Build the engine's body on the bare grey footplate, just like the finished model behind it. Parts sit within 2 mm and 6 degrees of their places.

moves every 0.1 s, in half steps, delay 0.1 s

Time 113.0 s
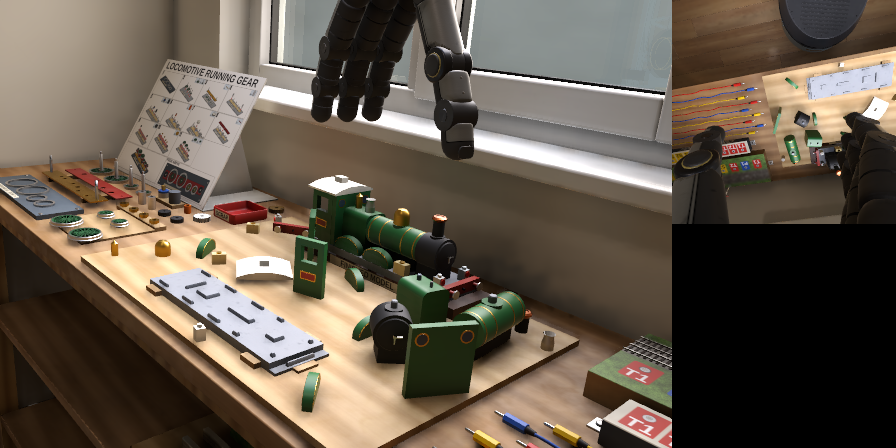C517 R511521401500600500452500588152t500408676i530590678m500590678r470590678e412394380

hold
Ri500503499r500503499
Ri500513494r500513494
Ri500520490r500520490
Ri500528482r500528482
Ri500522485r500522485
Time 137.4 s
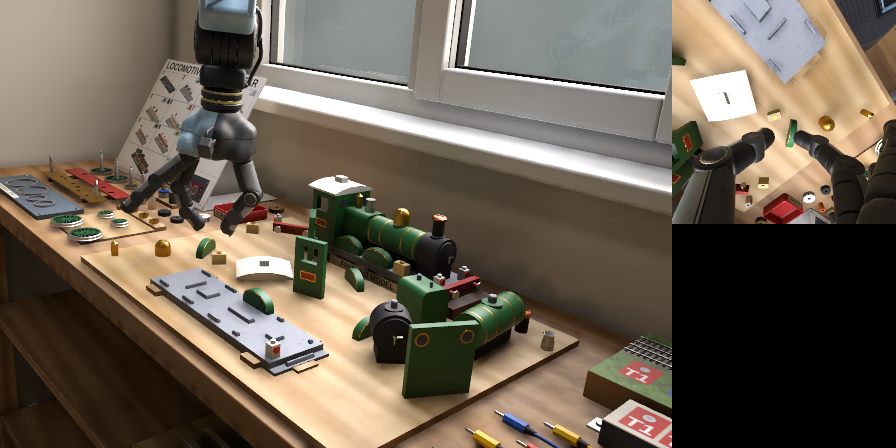C517 R451580499493600504401493514025t500475676i530624657m500523678r470624657e465439409

R492516518498508500500
hold
R498502500
hold
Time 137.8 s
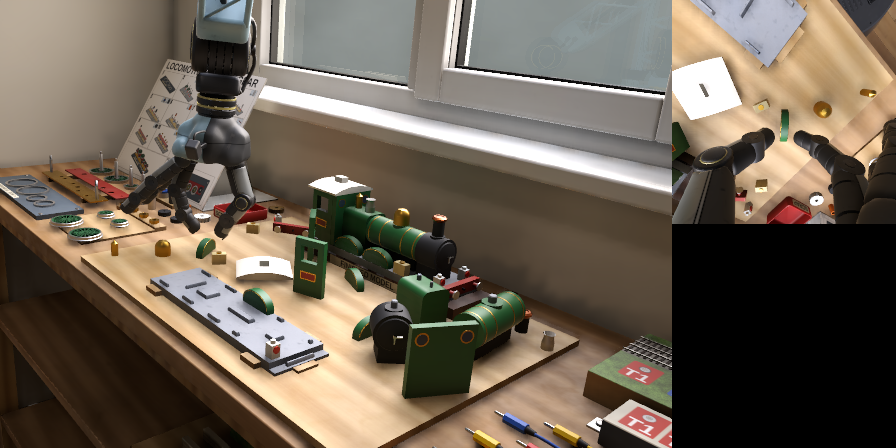C517 R449583503493600502402493520025t500475676i530624657m500523678r470624657e465440413

hold
R500506500500502500500
R498514500
R496520500
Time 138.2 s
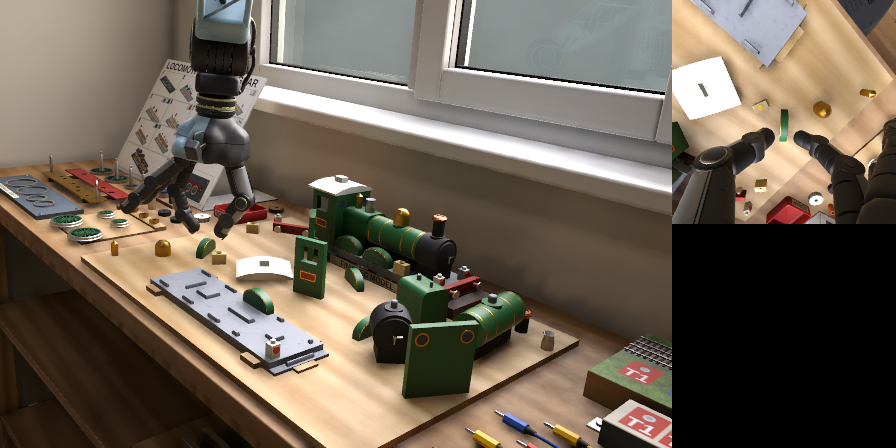C517 R449583503493600502402493520025t500475676i530624657m500523678r470624657e465440413

R498522500
R500520500
R500518500t500503500m500498500
R498514502t500506500m500495500
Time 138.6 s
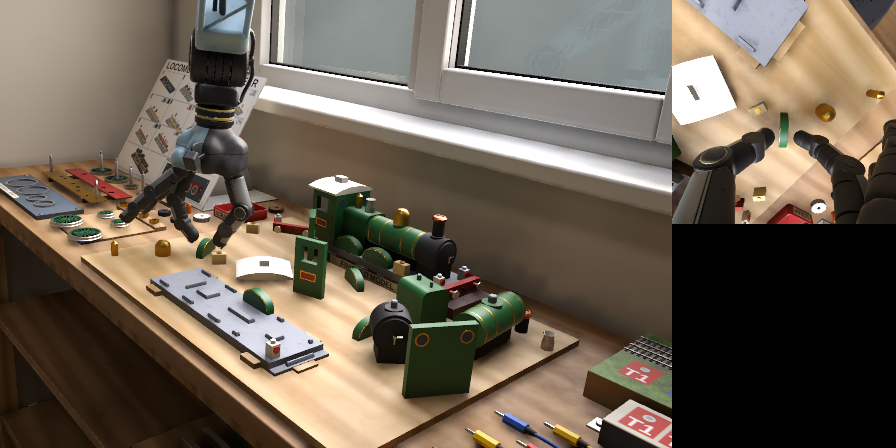C517 R449588503493600502402493521025t500475676i530624657m500523678r470624657e466442415

R498510500m500495500
Rt500506500m500494500
Rt500506500m500494500
R502500500m500494500
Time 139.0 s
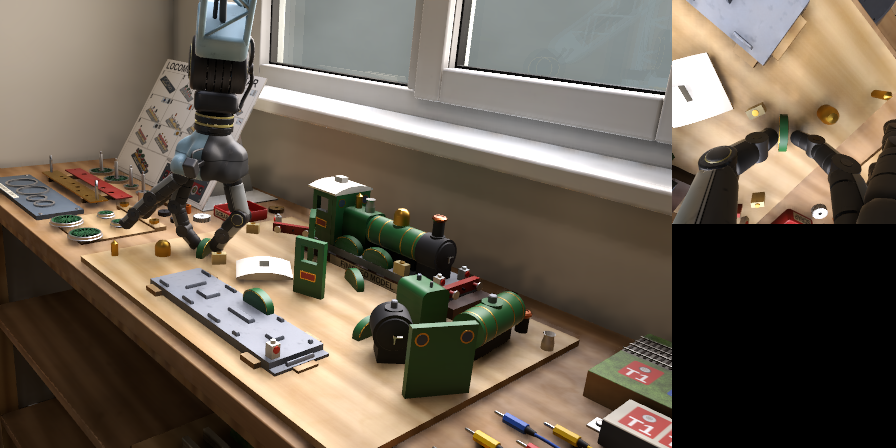C517 R449589503493600502402493521014t500481676i530624657m500518678r470624657e466443416

Rt500504499i500499501m500494498r500499501
Rt500508497i500493506m500489495r500493506
R500498498t500508496m500487494
R502490494500498500500t500507497i500492506m500491496r500492506
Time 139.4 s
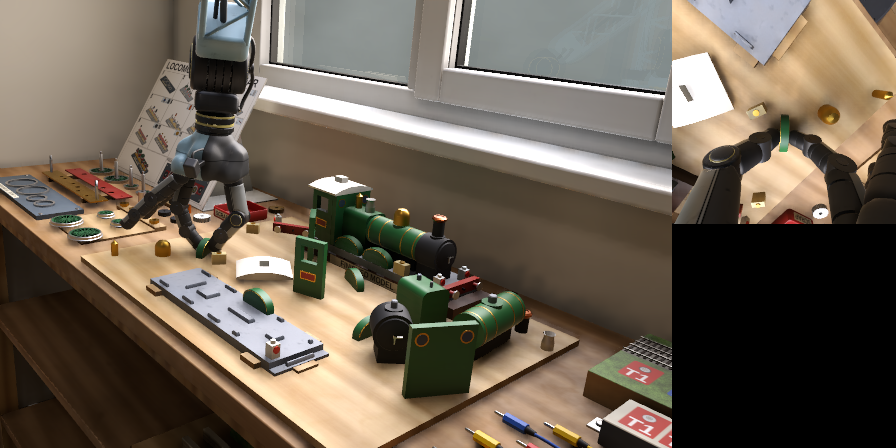C517 R449589503493600502402493521006t500484676i530621660m500514678r470621660e466443416

R504480486500492500500t500506498i500492506r500492506
R514462462500476500500t500506498i500492506r500492506
R523452438500460500500i500492505m500490496r500492505e503482416
R537460408500444500500i500492505r500492505e509490390
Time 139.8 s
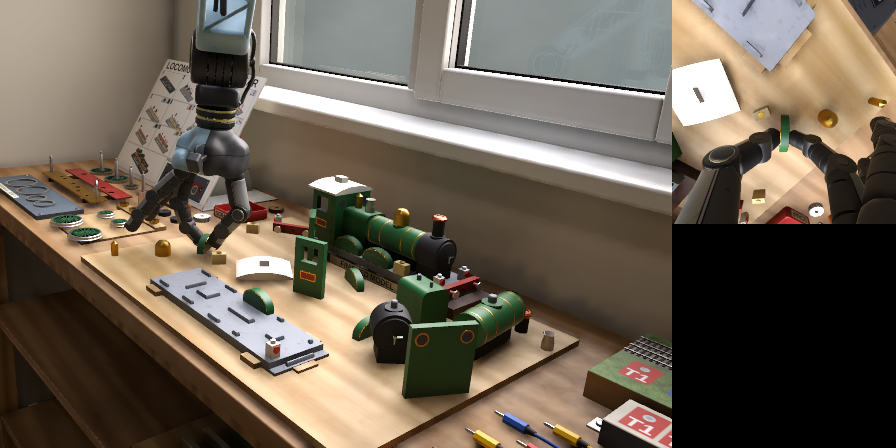C517 R450586500493600502401493514006t500484676i530613666m500514678r470613666e466441411

R543480388500430502500i500492505r500492505e513504380
R549494378498424502500i500492505r500492505e509510378
R547500380498426500500i500492504r500492504e505512382
R541508396500436500500
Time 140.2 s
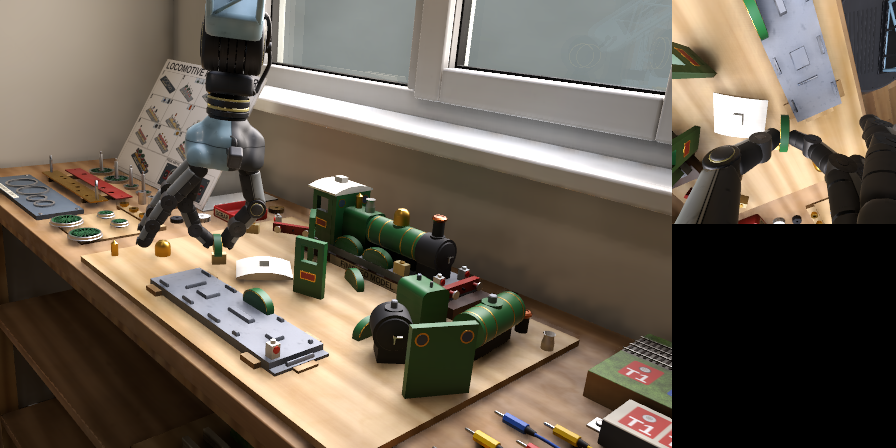C517 R458580479493600499405493469006t500484676i530603672m500514678r470603672e467440388

R533516416500448500500
R520522446498464500500i500496502m500491496r500496502
R510520472498480500500
R502512492
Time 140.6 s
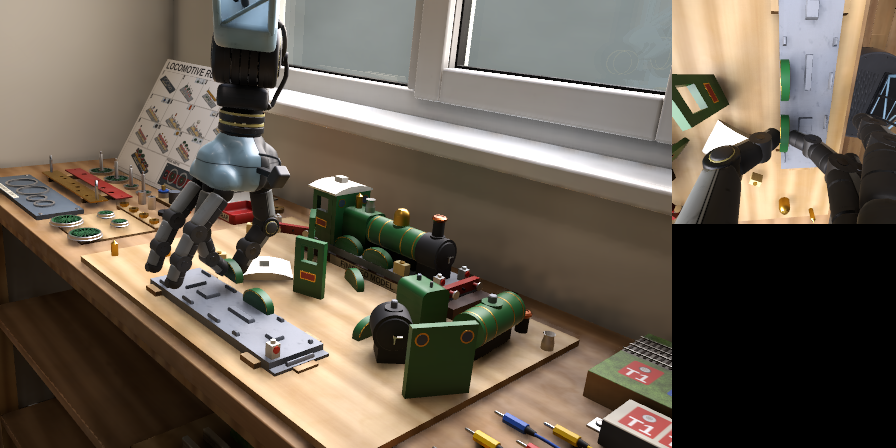C517 R465583462495600498423494436006t500484676i530597675m500514678r470597675e467443372

hold
R500500500t500507497m500490496
Rm500489496
hold
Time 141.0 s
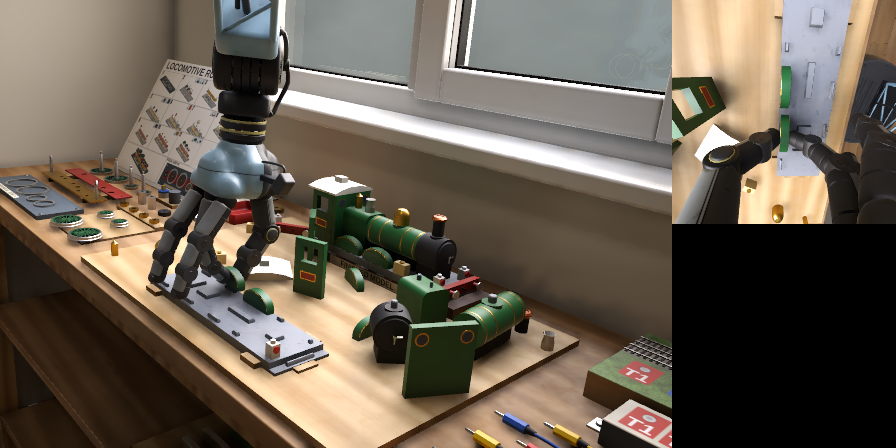C517 R465584461495600497425494434006t500485676i530594677m500514678r470594677e468444371

R500502500t500507497
R502504502502498498500
R502506502502496498500
R500508500
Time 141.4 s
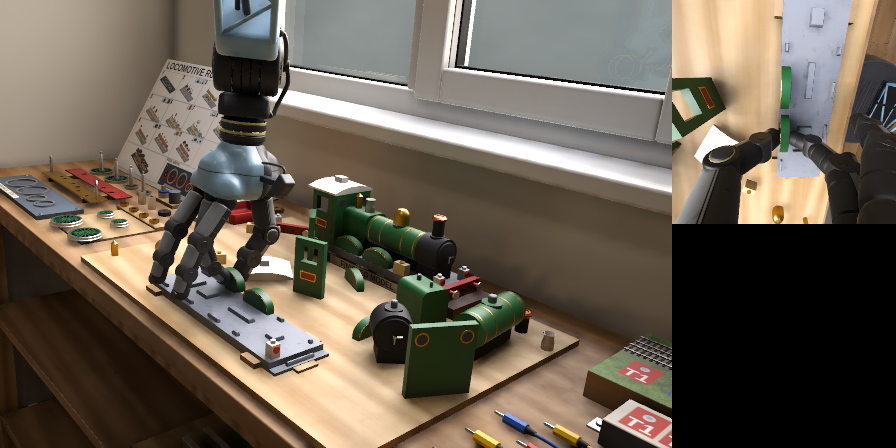C517 R466585461495600498426495433006t500485676i530594677m500514678r470594677e468444371

R498508500
R500506500
R500504500t500507497
hold
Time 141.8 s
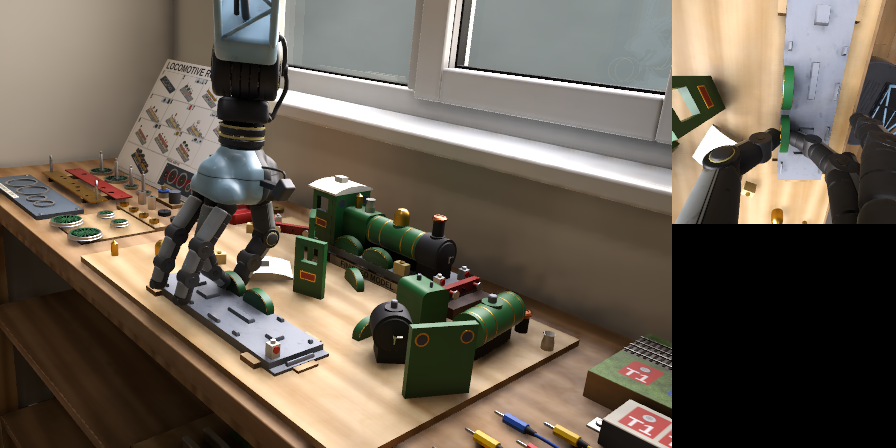C517 R466586461495600498426495433006t500485675i530594677m500514678r470594677e469445372

hold
hold
R500502500t500504499m500493498
R500504500t500501500m500499500
